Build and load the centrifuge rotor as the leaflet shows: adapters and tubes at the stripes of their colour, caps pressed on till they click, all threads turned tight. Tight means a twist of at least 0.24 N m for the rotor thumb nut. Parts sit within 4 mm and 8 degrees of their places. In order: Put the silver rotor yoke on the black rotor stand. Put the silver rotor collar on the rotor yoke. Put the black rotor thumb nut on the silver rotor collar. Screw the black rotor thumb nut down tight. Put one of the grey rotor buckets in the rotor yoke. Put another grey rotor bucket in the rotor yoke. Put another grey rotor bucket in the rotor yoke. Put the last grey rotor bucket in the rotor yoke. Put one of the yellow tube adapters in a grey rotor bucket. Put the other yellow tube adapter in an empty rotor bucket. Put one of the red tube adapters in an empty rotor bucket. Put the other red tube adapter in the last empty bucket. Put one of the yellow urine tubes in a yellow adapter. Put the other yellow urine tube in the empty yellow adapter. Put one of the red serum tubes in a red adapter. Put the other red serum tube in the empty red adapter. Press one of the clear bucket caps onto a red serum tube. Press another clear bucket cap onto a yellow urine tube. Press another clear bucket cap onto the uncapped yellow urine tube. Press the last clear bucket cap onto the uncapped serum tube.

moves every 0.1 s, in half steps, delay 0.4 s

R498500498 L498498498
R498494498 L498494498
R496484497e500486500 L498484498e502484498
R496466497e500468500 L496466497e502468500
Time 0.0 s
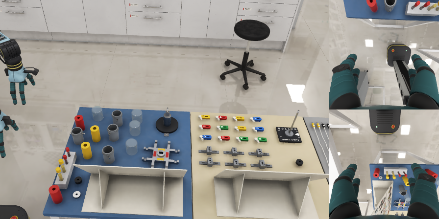C543 R355725452500600500501500600112t519434631i519566631m481566631r481434631e329682381 L348729527500600500499500400112t519566631i519434631m481434631r481566631e291688577

R496450497e500452500 L496448497e502450498
R496434497e500444502 L496434497e502442498
R498434498e500444502 L496434497e502440498
R498436498e500442502 L498436498e502440498
R498442498e502444502 L498442500e502442498
R498442498e500444502 L498442500e502442498
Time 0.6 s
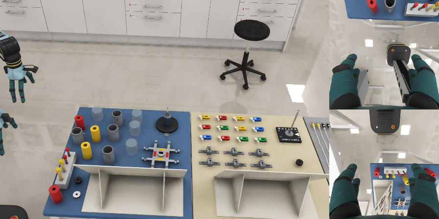C543 R355719452500600500501500600112t519434631i519566631m481566631r481434631e329675381 L348723527500600500499500400112t519566631i519434631m481434631r481566631e292681577

R498444498e502446502 L498444498e502444498
R496446497e500446500 L496444497e502444498
R496446497e502446500 L496444497e502444498
R496448497e502446500 L496446497e502444500
R498456498e502448498 L498454498e502446500
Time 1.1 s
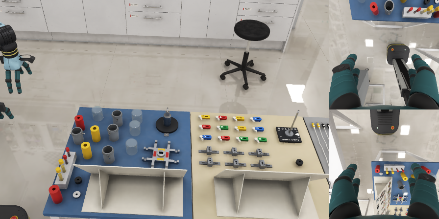C543 R355707452500600500501500600112t519434631i519566631m481566631r481434631e329664381 L348711527500600500499500400112t519566631i519434631m481434631r481566631e292670577

R498470498 L498470498e502460500
hold
hold
hold
hold
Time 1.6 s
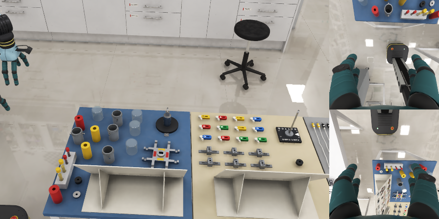C543 R355697452500600500501500600112t519434631i519566631m481566631r481434631e329653381 L348701527500600500499500400112t519566631i519434631m481434631r481566631e292659577

hold
B500502499
B501506498
B502511497
B503515496
B503518494
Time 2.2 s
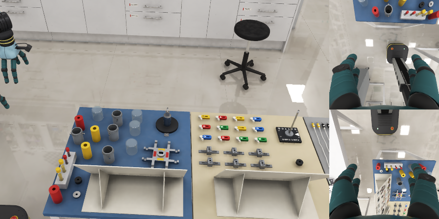C543 R355696452500600500501500600112t519434631i519566631m481566631r481434631e329652381 L348700527500600500499500400112t519566631i519434631m481434631r481566631e292658578

B504522493
B505526492
R496498499 B506530491
B506533490
B506536488
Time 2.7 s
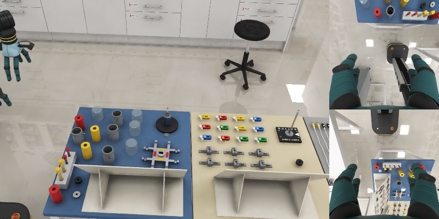C543 R356696457500600500503500600112t519434631i519566631m481566631r481434631e330652388 L350700533500600500497500400112t519566631i519434631m481434631r481566631e295658585

B507540487
B508543486
B509546486
B509549485
B510552484
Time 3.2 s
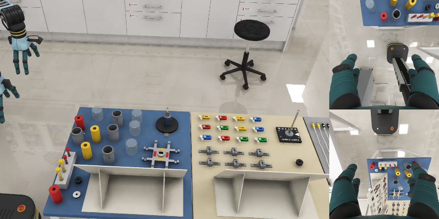C543 R359696470500600500506500600112t519434631i519566631m481566631r481434631e330652402 L356700546500600500494500400112t519566631i519434631m481434631r481566631e304658601

B510555483
B511557482
B511559481
B512561481
B512563481
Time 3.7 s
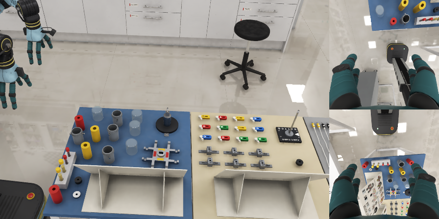C543 R366695492500600500512500599112t519434631i519566631m481566631r481434631e333652424 L367700567500600500488500401112t519566631i519434631m481434631r481566631e317658623

B512565480
B513566479
B513567479
B513568479
B513569478
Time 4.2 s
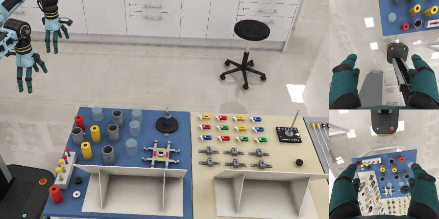C543 R374695513500600500519500598112t519434631i519566631m481566631r481434631e337652450 L380700588500600500482500402112t519566631i519434631m481434631r481566631e336658650

B514569478
B514569478
B513569479
B513569478
B513569478
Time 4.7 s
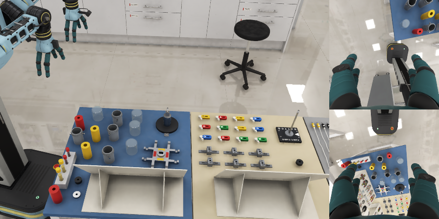C543 R387695541500600500527500596112t519434631i519566631m481566631r481434631e344652479 L400700615500600500473500404112t519566631i519434631m481434631r481566631e358658678

B513568479
B513567480
B513566480
B512564479
B512562480
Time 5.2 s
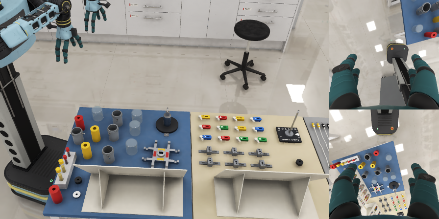C543 R400695563500600500534500594112t519434631i519566631m481566631r481434631e354652507 L418700637500600500466500406112t519566631i519434631m481434631r481566631e383658705

B512561481
B511559482
B510557482
B510554483
B510551484
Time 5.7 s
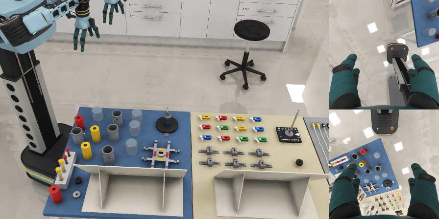C543 R415695586500600500540500591112t519434631i519566631m481566631r481434631e364652532 L438700657500600500460500408112t519566631i519434631m481434631r481566631e408658727

B510548485
B509546486
B508543486
B507540487
B506536489
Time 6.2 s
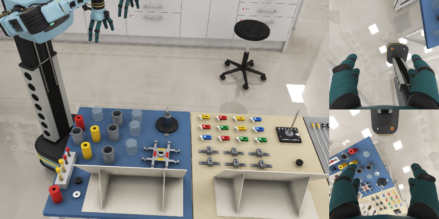C543 R429695604500600500546500589112t519434631i519566631m481566631r481434631e375652553 L456700674500600500454500411112t519566631i519434631m481434631r481566631e430658745

B506532490
B505529491
B505525492
B504521493
B503517495
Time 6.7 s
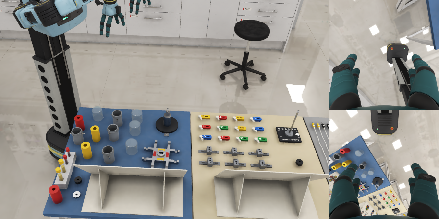C543 R439695616500600500550500587112t519434631i519566631m481566631r481434631e383652567 L470700685500600500450500413112t519566631i519434631m481434631r481566631e447658757

B502514496
B502510497
B501506498
B501502499
B504502497
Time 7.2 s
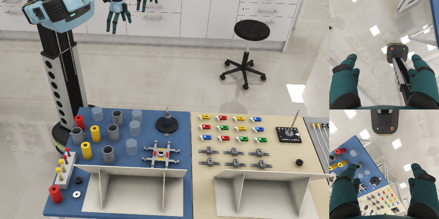C543 R446696623500600500552500585112t519434631i519566631m481566631r481434631e387652575 L478700691500600500448500415112t519566631i519434631m481434631r481566631e456658763

B511504493
B518508487
B525510483
B531513479
B537515475
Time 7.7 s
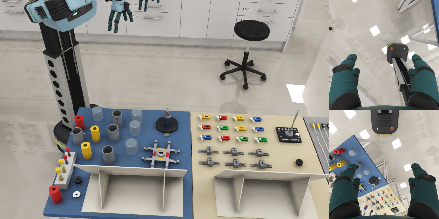C543 R447695623500600500553500585112t519434631i519566631m481566631r481434631e389652575 L480699691500600500447500415112t519566631i519434631m481434631r481566631e460658762

B542517471
B547519468
B551520466
B554521463
B557522461
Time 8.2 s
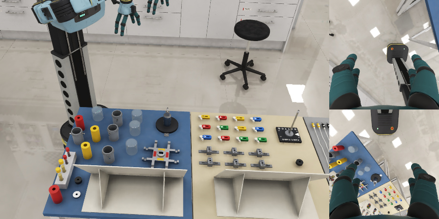C543 R459695614500600500559500581112t519434631i519566631m481566631r481434631e399652570 L497700680500600500441500419112t519566631i519434631m481434631r481566631e484658751

B559524460
B561524459
B561524458
B560523459
B559523460
